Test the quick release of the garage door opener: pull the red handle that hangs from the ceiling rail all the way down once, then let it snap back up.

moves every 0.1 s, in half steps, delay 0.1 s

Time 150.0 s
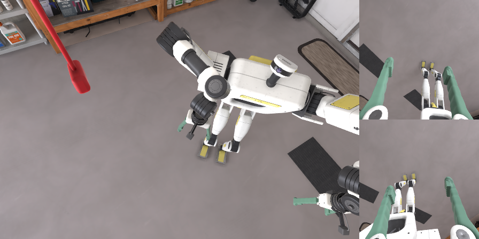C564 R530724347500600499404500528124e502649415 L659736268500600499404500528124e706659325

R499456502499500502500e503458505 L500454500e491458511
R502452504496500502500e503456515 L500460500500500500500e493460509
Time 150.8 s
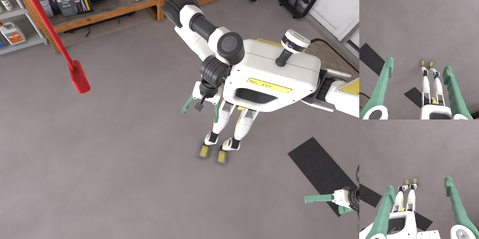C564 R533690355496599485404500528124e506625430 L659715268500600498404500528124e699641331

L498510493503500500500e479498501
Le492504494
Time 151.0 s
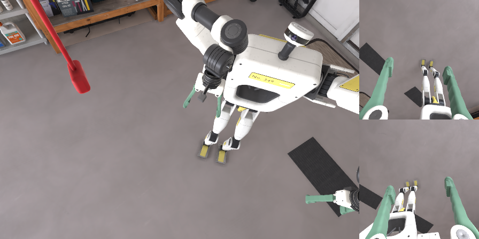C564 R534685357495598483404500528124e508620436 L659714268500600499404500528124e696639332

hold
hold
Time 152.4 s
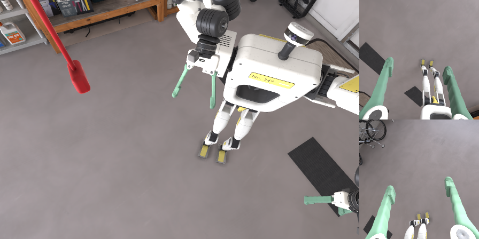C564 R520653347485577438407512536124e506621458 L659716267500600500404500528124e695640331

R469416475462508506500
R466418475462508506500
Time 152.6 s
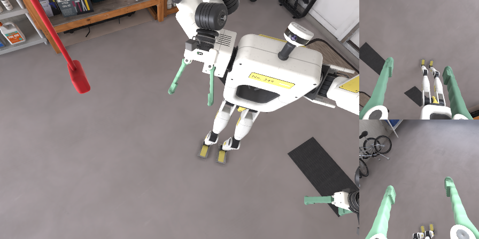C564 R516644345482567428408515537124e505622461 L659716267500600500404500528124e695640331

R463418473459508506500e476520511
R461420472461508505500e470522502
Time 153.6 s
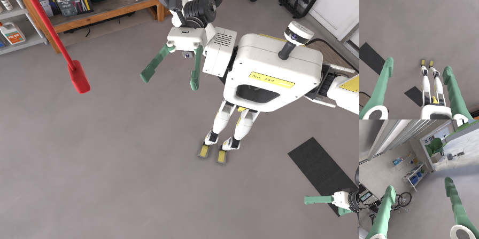C564 R497603330466507406412532535124e496629462 L659716268500600500404500528124e695640331

R462426465459510506500
R463426463461508507500
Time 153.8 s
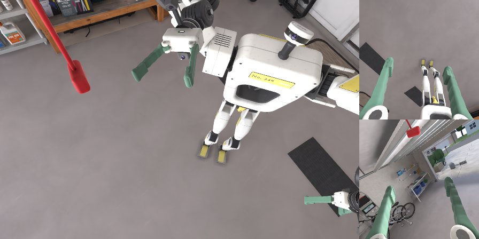C564 R492592325461490408413536533124e495630459 L659716267500600500404500528124e695640331

R461428462461508507500e479518450
R463428460462508506500e476520440
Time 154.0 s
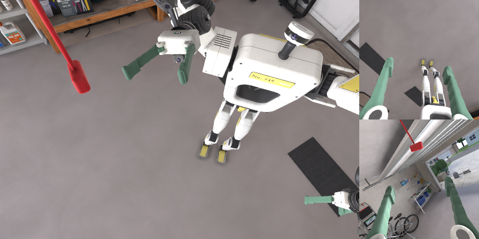C564 R488584321459477412413539530124e494630456 L659716268500600500404500528124e695640331

R463436460463508504500e479520440
R468438467465506505500e487514449
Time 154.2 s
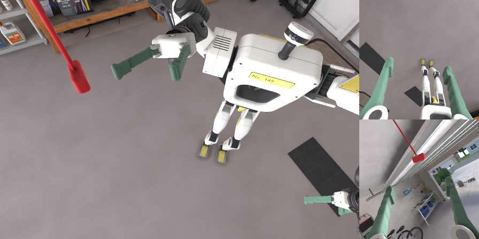C564 R484577317457464417413541528124e492632449 L659716268500600500404500528124e695640331

R476460473475504506500e487516452
R485472483482504504500e489518463
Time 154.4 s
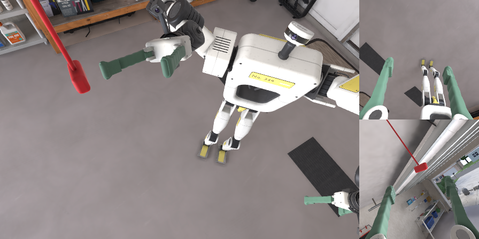C564 R480571313455455423413543525124e491633443 L659716267500600500404500528124e695640331

R493484492e492512478
R498498496496500502500e495506491
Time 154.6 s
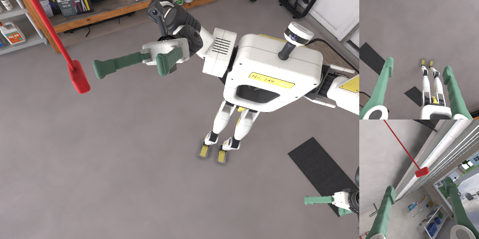C564 R479568312455450426413544524124e490635439 L659716267500600500404500528124e695640331

R502498501
hold
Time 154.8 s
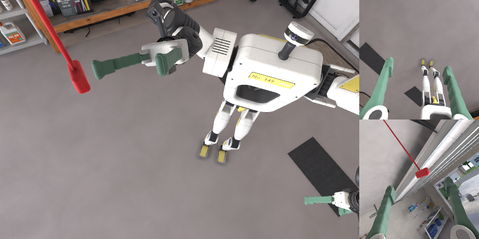C564 R479568312455449426413544523124e489636438 L659716267500600500404500528124e695640331

hold
hold
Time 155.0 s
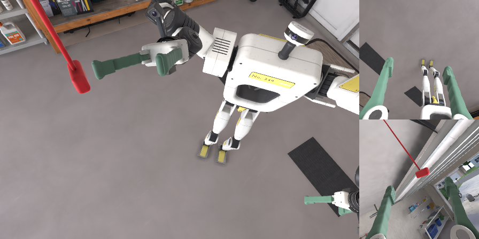C564 R479568312455449426413544523124e489636438 L659716268500600500404500528124e695640331

hold
R501500498
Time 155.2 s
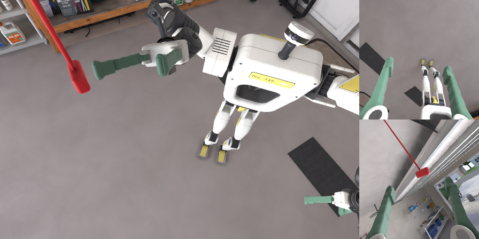C564 R479568311455449426413543523124e489636438 L659716267500600500404500528124e695640331

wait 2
R497498498500500500467
R484486485
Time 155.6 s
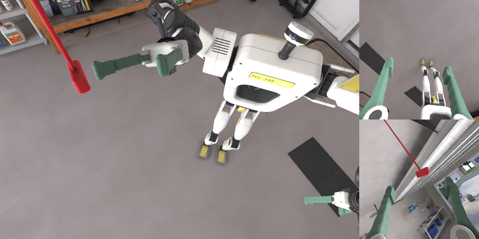C564 R479568311455449426413543523124e489636438 L659716268500600500404500528124e695640331

R470472471
R462462457502500501500
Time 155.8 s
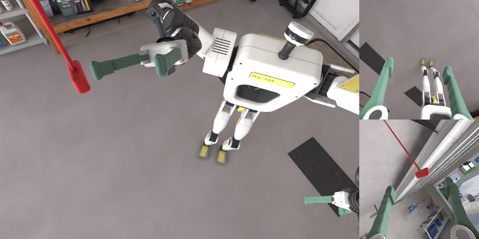C564 R478567310455449426413544523121e490635437 L659716268500600500404500528124e695640331

R457460451e516496444
R460462451e516502441
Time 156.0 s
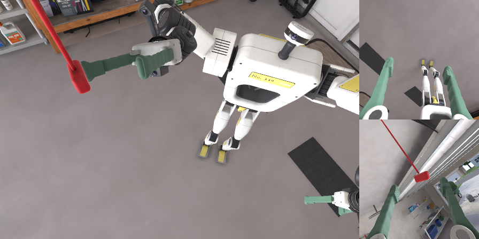C564 R473563306455450426413543523096e492634433 L659716268500600500404500528124e695640331

R464468456501498498500
R476472469
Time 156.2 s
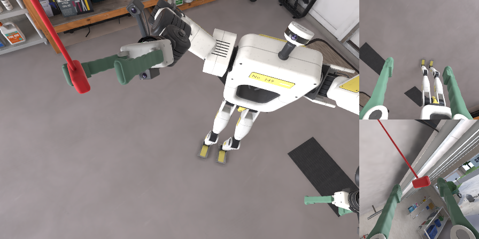C564 R469559300455450426413543524091e494634426 L659716267500600500404500528124e695640331

R485482478500500500460
R493488487499500502460
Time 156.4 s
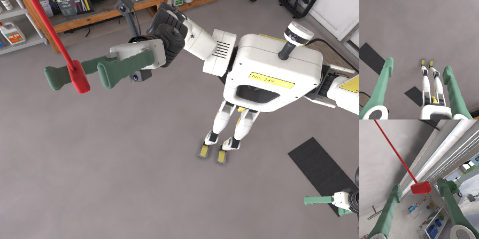C564 R466556297456450425413543523091e496633421 L659716267500600500404500528124e695640331

R495494493500500500460e501504486
R498500496500500500460
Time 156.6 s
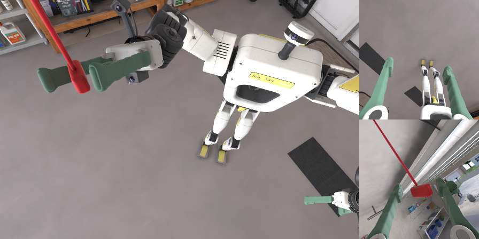C564 R465554295456450425413543523086e498633419 L659716267500600500404500528124e695640331

R497500500500502500460
R503498500500500500460
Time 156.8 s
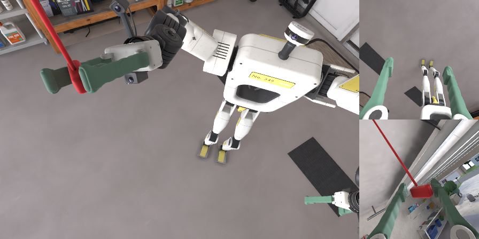C564 R465554294456451425413543523060e497633418 L659716267500600500404500528124e695640331

R503498500500500500490
R503500500500502497490
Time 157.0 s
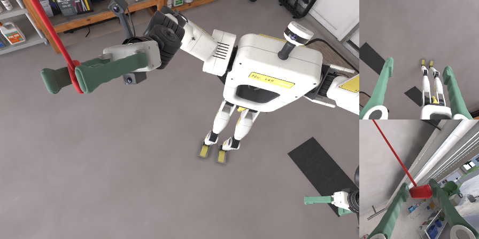C564 R464554294457450425412542522050e497634418 L659716267500600500404500528124e695640331

R502500501501506496490
R502500501501506496490
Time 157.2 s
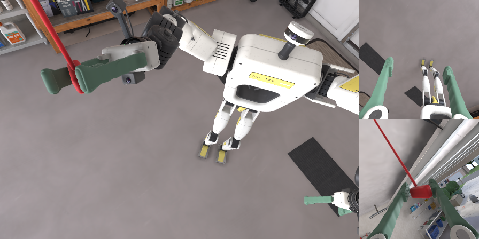C564 R464554294458449425411542521049e496634418 L659716267500600500404500528124e695640331

R502500501501506496490
hold
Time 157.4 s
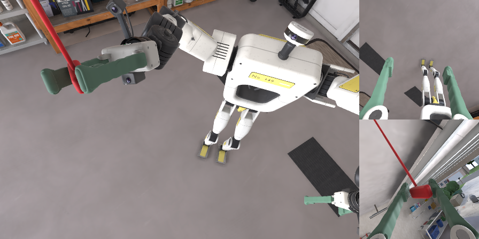C564 R464554294459449425411542520048e496634418 L659716267500600500404500528124e695640331

R502502501
R502512501
R503524502
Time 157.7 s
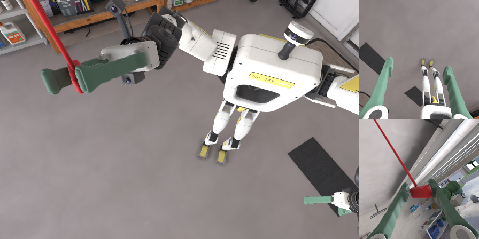C564 R464554294459449425411542520048e496634418 L659716267500600500404500528124e695640331

R502542501
R502552501
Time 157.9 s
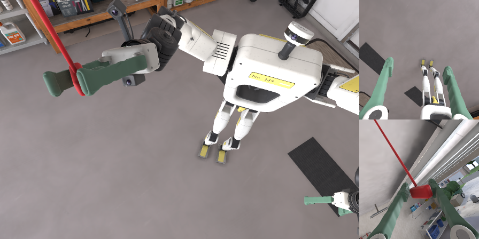C564 R464556294459449425411541520048e495635419 L659716267500600500404500528124e695640331

R502554501
R502552501
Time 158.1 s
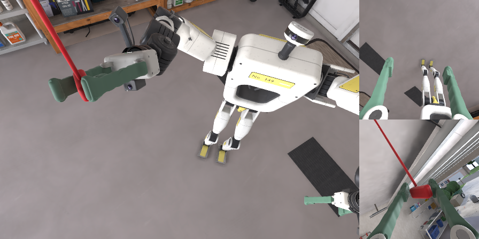C564 R464560294459448425411541520048e493636420 L659716267500600500404500528124e695640331

R502548501
R502544501
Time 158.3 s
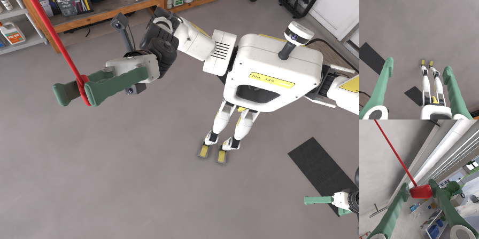C564 R464563294459448425411541520048e491638422 L659716267500600500404500528124e695640331

R502536501
hold
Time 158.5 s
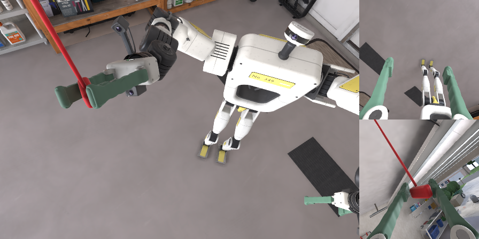C564 R464564294459448425411542520048e491639422 L659716267500600500404500528124e695640331

L499496502
hold
R500534503504508495540
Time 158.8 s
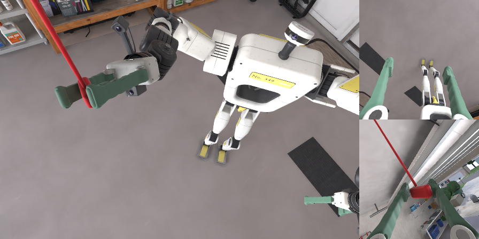C564 R464564294459448425411542520048e491639422 L659716267500600500404500528124e695640331

R502532501504508495540
R500532503504508495540
R502532501504508495540
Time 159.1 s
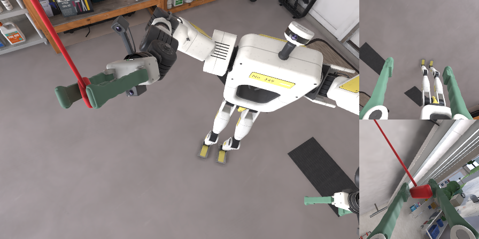C564 R464564294459448425411542520048e490639422 L659716267500600500404500528124e695640331

R500532503504508495540
R502532501504508495540
R500532503504508495540
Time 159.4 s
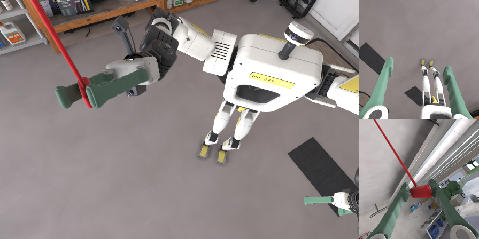C564 R464564294459448425411542520048e490639422 L659716267500600500404500528124e695640331

R491528508501508496532
hold
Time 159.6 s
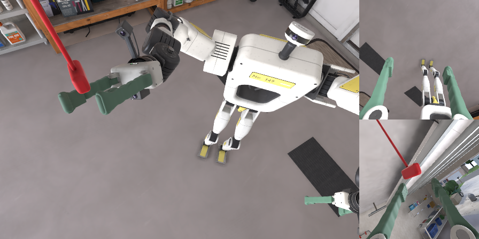C564 R465568293457450425412542522067e490640422 L660716267500600500404500528124e695640331

hold
R504504498501502498533
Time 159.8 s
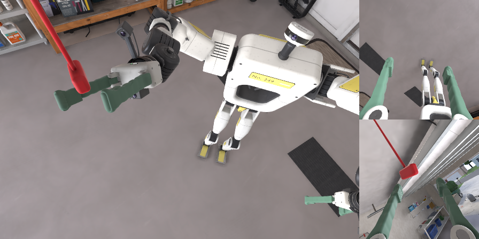C564 R464568295456450425412543522091e489639423 L659715267500600500404500528124e695639332

R514514511
R520528529
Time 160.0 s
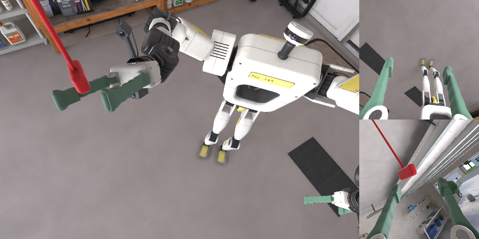C564 R464568295456450426413543523093e490639423 L658715268500600500404500528124e695640332

R523546549
R527556565
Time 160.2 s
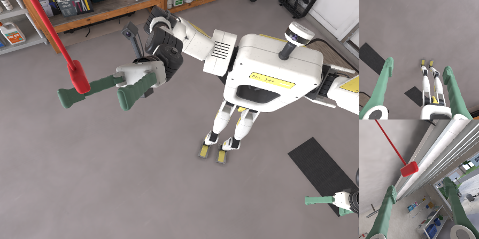C564 R467571297456450426413543523124e487641427 L659716267500600500404500528124e695640332

R534564573
R541564571
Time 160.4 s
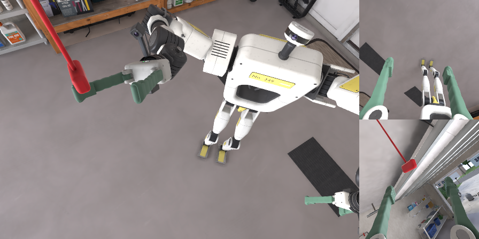C564 R469575302455450426413543523124e483644433 L659716267500600500404500528124e695640332

R538560561
R533550552
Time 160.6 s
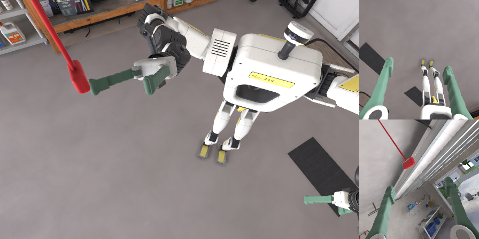C564 R474583313455450426413543523124e480648440 L659715268500600500404500528124e695640332

R523538539
R513526526
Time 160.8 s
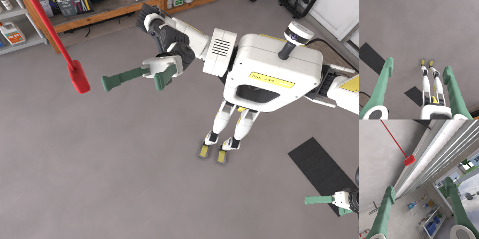C564 R478589319456450426413543523124e477652445 L659716267500600500404500528124e695640331

R507514511
R502504501
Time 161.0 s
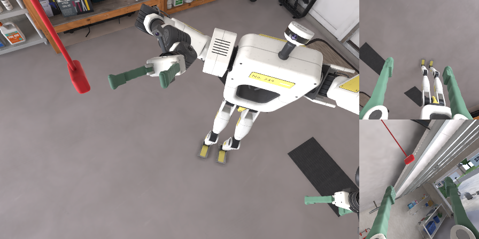C564 R480592322456450426413543523124e476654447 L659716267500600500404500528124e695640331

hold
hold
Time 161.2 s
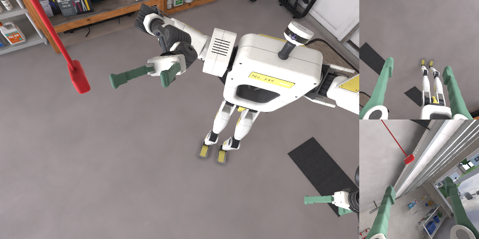C564 R480592323455450426413543523124e476654447 L659715268500600500404500528124e695640331

hold
hold
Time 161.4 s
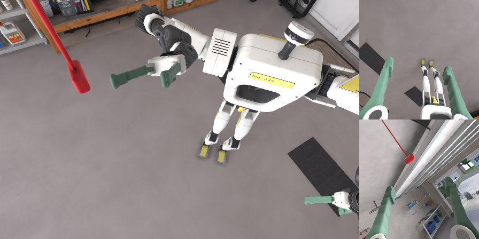C564 R480592322456450426413543523124e476654447 L659716267500600500404500528124e695640331

hold
hold
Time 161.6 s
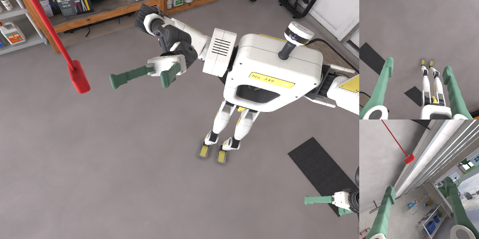C564 R480592322455450426413543523124e476654447 L659716267500600500404500528124e695640331

hold
hold
hold
